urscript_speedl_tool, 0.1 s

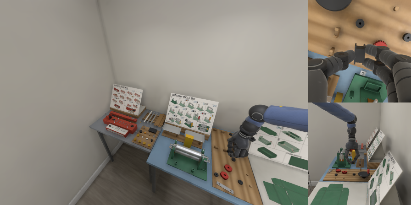R 548 703 413, 0 100 1, -11 1 -99, 15, tips 0 -19 176, 15 19 178, -15 18 178. Base. Camera 827, 0 56 83, 100 1 0

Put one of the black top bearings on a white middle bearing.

speedl(in_tool([-0.122, -0.005, -0.191, -0.01, 0.01, -0.36]), a=5)
rq_move(254)
set_thumb([0.000, 0.000, 0.000])
set_index([0.000, 0.000, 0.000])
set_middle([0.000, 0.000, 0.000])
set_base([0.000, 0.000, 0.00])
